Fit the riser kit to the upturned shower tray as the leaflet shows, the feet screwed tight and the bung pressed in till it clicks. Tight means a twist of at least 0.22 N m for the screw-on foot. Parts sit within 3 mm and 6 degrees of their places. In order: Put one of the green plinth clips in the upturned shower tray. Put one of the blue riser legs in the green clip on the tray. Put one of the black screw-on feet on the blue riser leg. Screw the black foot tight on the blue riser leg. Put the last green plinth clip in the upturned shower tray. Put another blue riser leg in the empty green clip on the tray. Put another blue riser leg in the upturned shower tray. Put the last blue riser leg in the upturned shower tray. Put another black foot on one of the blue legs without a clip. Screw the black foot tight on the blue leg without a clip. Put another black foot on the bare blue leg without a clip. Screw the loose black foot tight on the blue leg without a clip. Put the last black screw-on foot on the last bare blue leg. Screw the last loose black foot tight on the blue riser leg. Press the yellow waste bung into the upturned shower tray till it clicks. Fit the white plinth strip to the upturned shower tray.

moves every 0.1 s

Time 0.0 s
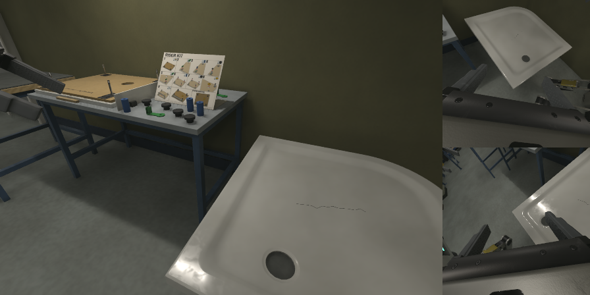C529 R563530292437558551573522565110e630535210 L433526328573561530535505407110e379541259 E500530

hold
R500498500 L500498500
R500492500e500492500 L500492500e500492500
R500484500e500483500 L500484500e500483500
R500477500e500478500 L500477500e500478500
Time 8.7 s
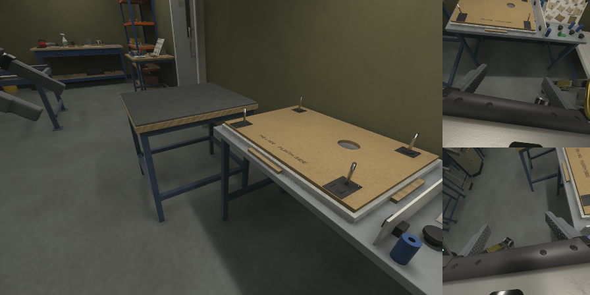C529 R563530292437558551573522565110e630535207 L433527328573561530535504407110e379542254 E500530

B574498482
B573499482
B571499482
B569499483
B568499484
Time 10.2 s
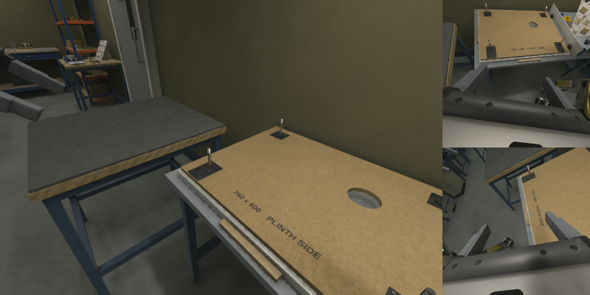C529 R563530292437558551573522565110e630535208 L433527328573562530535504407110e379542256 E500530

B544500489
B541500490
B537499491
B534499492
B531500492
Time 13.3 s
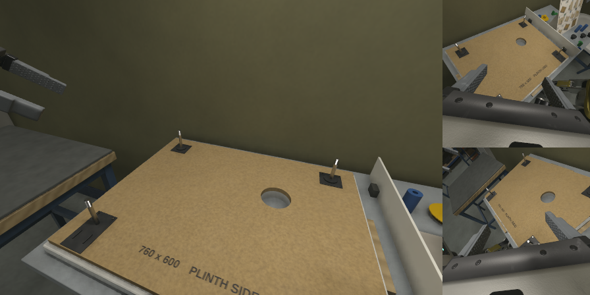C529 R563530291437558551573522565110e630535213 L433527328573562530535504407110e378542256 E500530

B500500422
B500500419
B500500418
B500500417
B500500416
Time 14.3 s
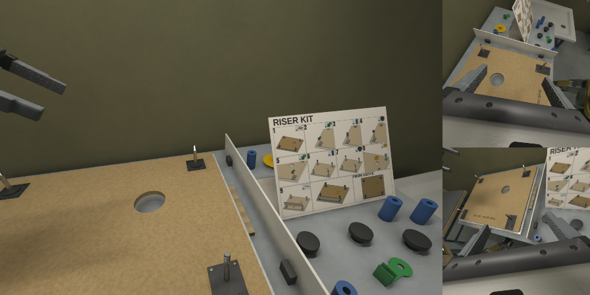C529 R563530291437558551573522565110e630535214 L433527328573562530535504406110e378542256 E500530

B500500423
B500500426
B500500430
B500500434
B500500438
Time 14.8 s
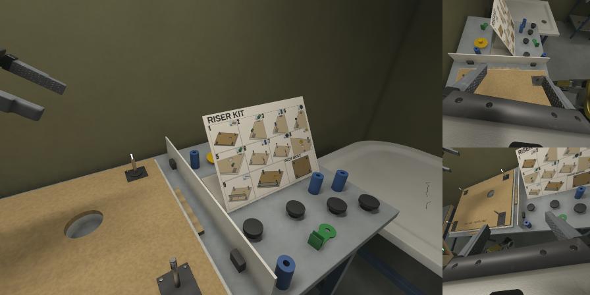C529 R563530291437558551573522565110e630535213 L433527328573562530535504407110e379542257 E500530

B500500442
B500500447
B500500453
B500500459
L499500500 B500500465
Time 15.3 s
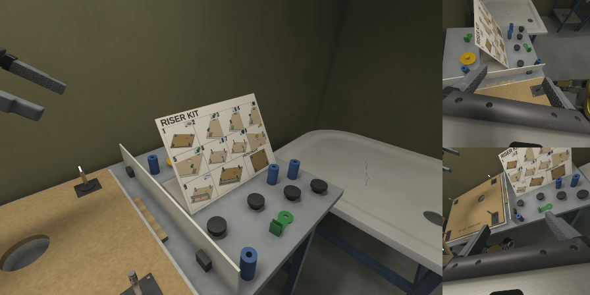C529 R563530291437558551573522565110e630535212 L433527328573562530535504407110e379542258 E500530

B500500471
B500500477
R499500501 B500500484
L499500499 B500500491
hold
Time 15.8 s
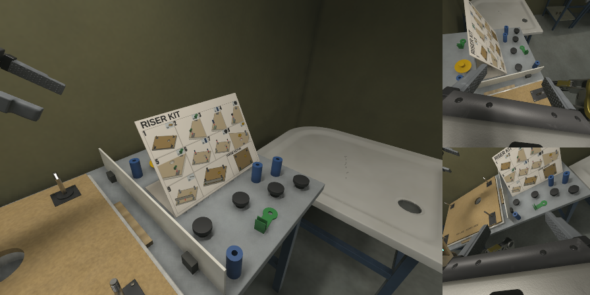C529 R563530292437558551573522565110e630535210 L433527328573562530535504407110e380542259 E500530

hold
hold
hold
E504501
E522503
E552508
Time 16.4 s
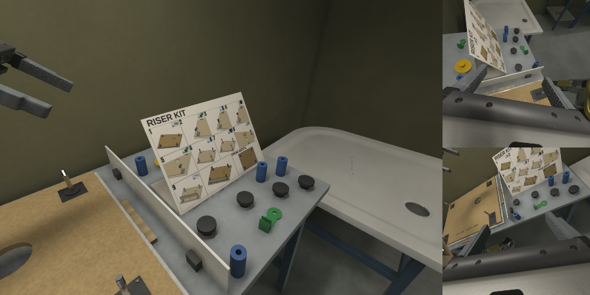C530 R565530290438558553575522563110e629535207 L435527329573561529533505406110e380542262 E501530

E586513
E614518
E628520
E627520
E611517
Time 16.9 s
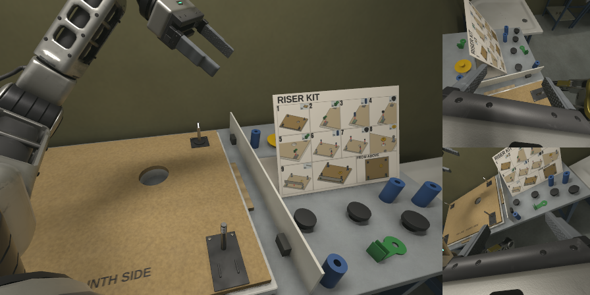C535 R591528240482558579597522506110e594532135 L510524349576561479470504405110e427539328 E538536

E581513
hold
hold
hold
hold
hold
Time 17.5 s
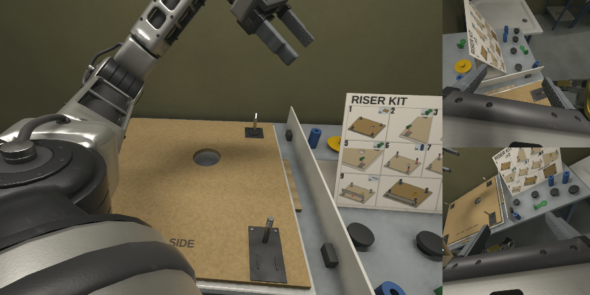C537 R592527221499558581596522485110e572532118 L537523345570561463450505413110e450538342 E550538

hold
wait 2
L504503500499499501500
L511509499498497504500
L519516498497494506500
L527522497496491508500
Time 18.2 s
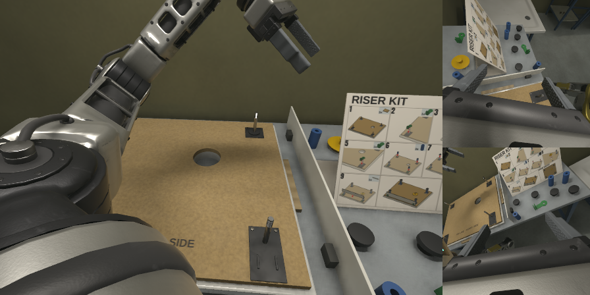C537 R592527221499558581596522485110e572532118 L541527344568564465454500411110e453539343 E550538

L535529495496489511500
L541535491496487513500e526500503
L545539487497485513500e529499502
L547543483499484512500e532500501
Re500500500 L549546477501483511500e536500499
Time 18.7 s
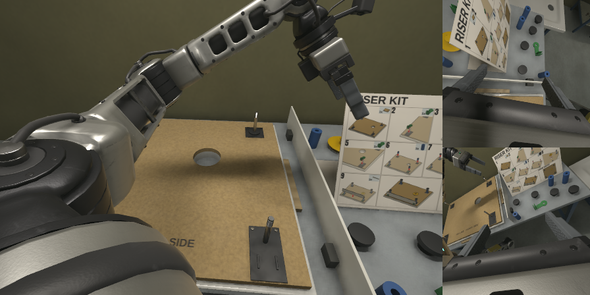C537 R592526221499558581596522485110e572531118 L567549337559578479483486402110e469539344 E550538

L549546472502483509500e541502496
L547545467504483507500e540499494
L544545463506485504500e542498491
L541542459507487500500e540497489
L536539456507490497500e538496487
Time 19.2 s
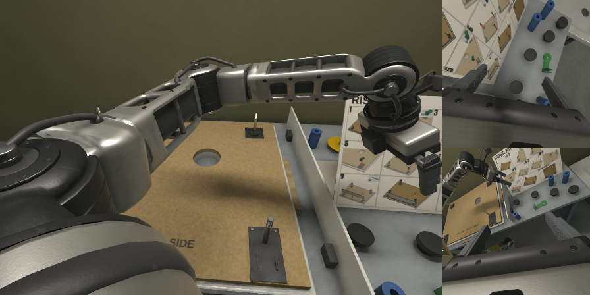C537 R592527221499558581596522485110e572531118 L589572320554584500510493401110e491539340 E550538

L531535454506493495500e537494485
L526532453505496493500e535494483
L520529453504498492500e531494483
L514527454503500492500e529493482
L509524458502502493500e524496483
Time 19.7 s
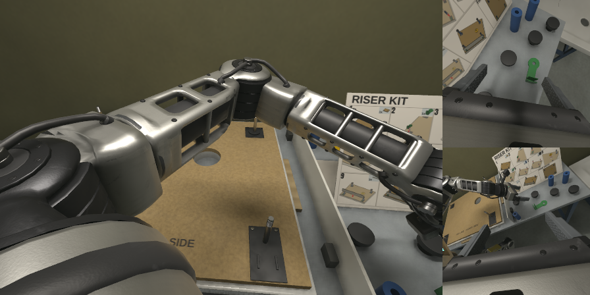C537 R592527221499558581596522485110e572531118 L603590293564576512517501401110e510535331 E550538

L506520463501504494500e521495485
L502518470500504495500e516495487
L500514476499504497500e512497490
L499510483499503498500e508499493
L499506490e505499495
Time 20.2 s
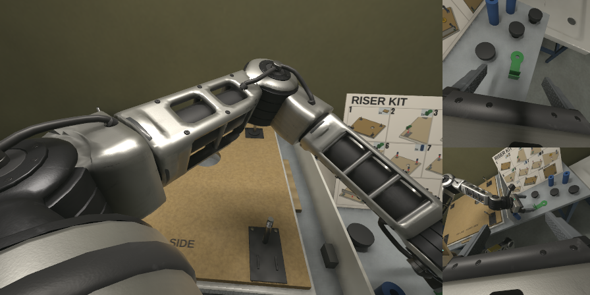C537 R592527221499558581596522485110e572531118 L604598280570571507510500401110e518534325 E550538

Le502500498
hold
hold
hold
L504509501500501500460
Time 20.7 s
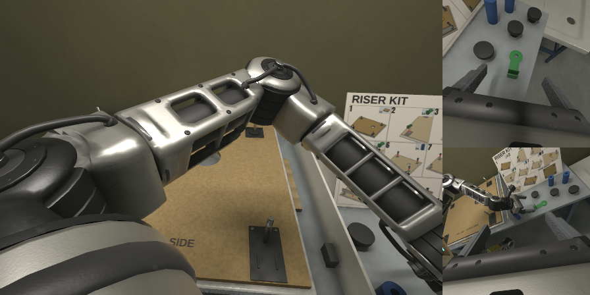C537 R592526221499558581596522485110e572531118 L604598279570571507510500401110e518533324 E550538

L508518502500501500460
L512528503500502500460e506518493
L514533503501502500468e508520490
L512530502e506518491
L509521501e504515493
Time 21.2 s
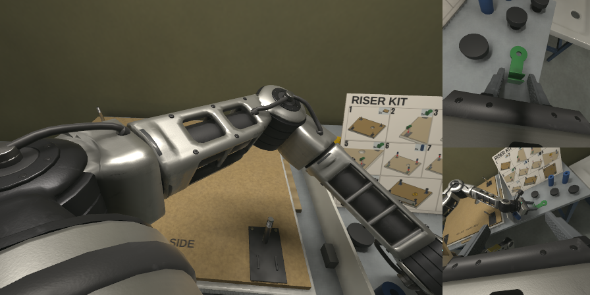C537 R592527221499558581596522485110e572532118 L610613281570571506508501400046e521543320 E550538

L506513501e503509495
L503508500e502505497
L501504499e500504499
Le501501499
hold
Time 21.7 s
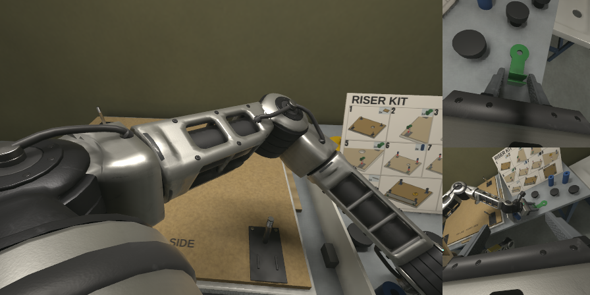C537 R592527221499558581596522485110e572531118 L612616281570571506508501400046e523546319 E550538

hold
L500500500500500500460
L500500500500500500460
L500500500500500500471
hold
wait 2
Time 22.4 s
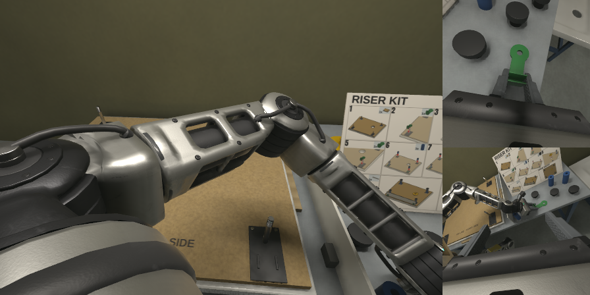C537 R592527221499558581596522485110e572531118 L612616281570571506508501400029e523545319 E550538

L500491501
L500479501
L500465500e499474505
L500455499e499466505
L500449500e496465505
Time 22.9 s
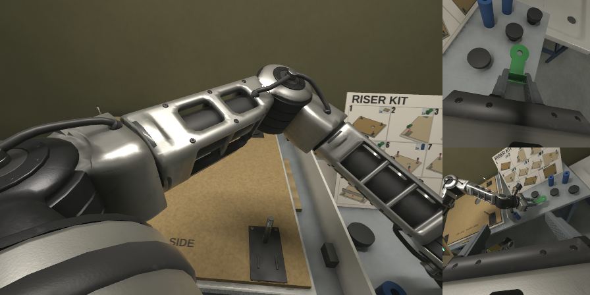C537 R592526221499558581596522485110e572531118 L611602281570571506508501400029e522535321 E550538

Re499498500 L500447501e494464504
L498450503e491468505
L495454505e488471506
L490461512e483475510
L484472519e477481515
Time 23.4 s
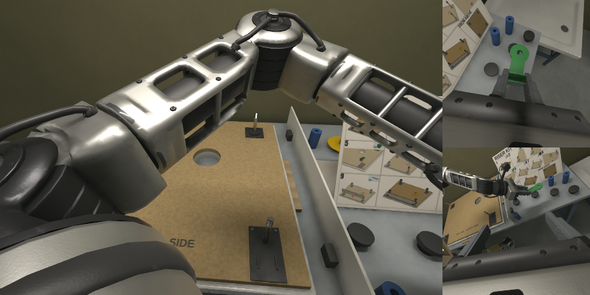C537 R592527221499558581596522485110e572531118 L608575285570571506508501400029e516519324 E550538

L477483528499499500500e469488521
L471491535499498500500e463493524
L467497539500498500500e458499525
L465500541e454500523
L463501540500498500500e451500520
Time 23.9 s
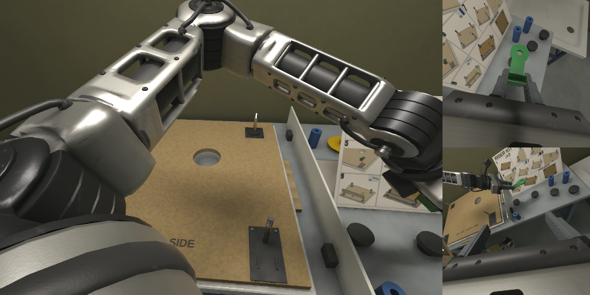C537 R592527221499558581596522485110e572531118 L591571305571571507510500401029e495516336 E550538

L462500538e450502516
L461500536500498500500e448504513
L460500534e447505509
L457500531500498501500e445506505
L455501528500498501500e443509501
